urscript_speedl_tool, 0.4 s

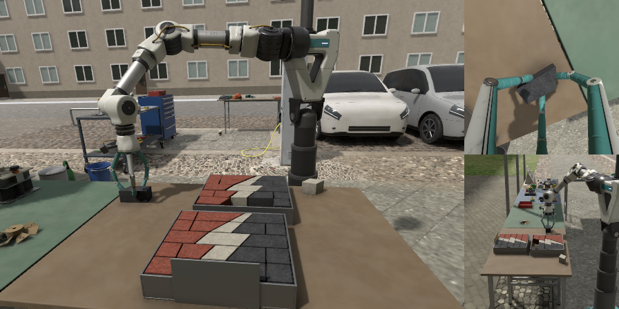R -357 365 822, 0 100 0, -41 0 91, 52, tips 0 -28 199, 33 20 199, -27 17 199. Base. Camera 404, -1 28 96, 100 2 0

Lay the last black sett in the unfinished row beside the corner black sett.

speedl(in_tool([-0.001, -0.001, -0.072, 0.00, 0.00, 0.00]), a=5)
rq_move(201)
set_thumb([0.000, 0.000, 0.000])
set_index([0.003, -0.003, 0.000])
set_middle([-0.004, -0.002, 0.000])
set_base([0.000, 0.000, 0.000])
